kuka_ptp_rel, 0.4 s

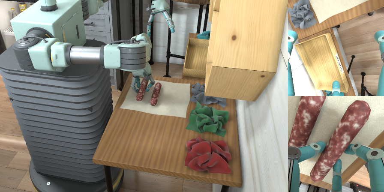R joints 95 1 -109 104 -114 84 78, 381 70 37, -1 0 -100, -100 0 1, 33, tips 0 -30 146, 18 13 145, -18 13 145. L joints 92 72 -71 120 -116 103 -154, 450 318 231, 31 -24 -92, -95 -18 -27, 142, tips 0 82 147, 71 -41 147, -71 -41 147. Torso joints 260. Base. Camera 618 -999 846, -16 77 -62, 98 20 0

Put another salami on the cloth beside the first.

R: PTP_REL {A1 -1.43, A2 -0.88, A3 -0.82, A4 -1.33, A5 -0.95, A6 -0.70, A7 0.23}
R: GRIP(18.6)
